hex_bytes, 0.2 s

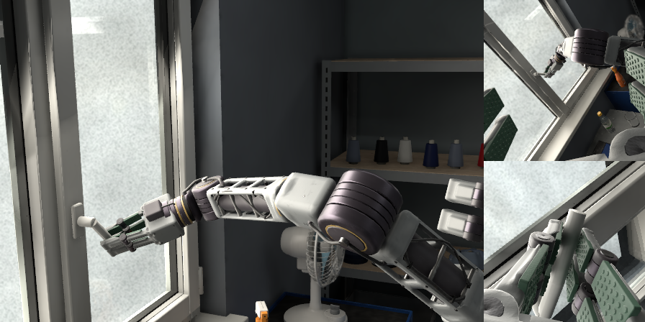R -277 394 1222, -93 38 -2, 26 59 -77, 16. L 250 172 592, -37 7 93, 89 31 34, 112. Camera 1856, 0 18 98, 100 2 0

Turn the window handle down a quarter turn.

7F187F84D806705984FFF801800806800800800000
